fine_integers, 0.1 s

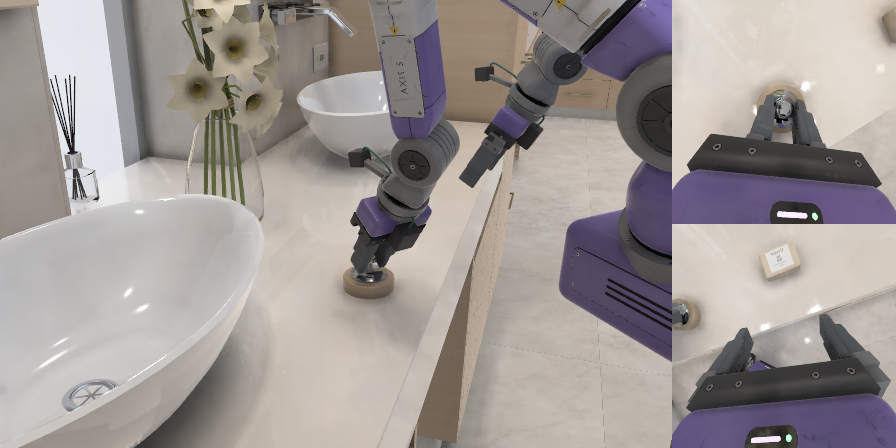R 499 25 129, 40 28 -87, 57 -82 0, 94. L 419 279 48, 50 5 -86, 10 -99 0, 28. Camera -338 708 465, 83 -41 -38, -44 -90 0
49877,2488,12883,-27714,-8739,-7219,9400,41928,27938,4761,-30039,-1523,-8118,2763

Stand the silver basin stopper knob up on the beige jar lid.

49905,2488,12883,-27715,-8739,-7215,9400,41962,27985,4635,-30058,-1522,-8068,4655
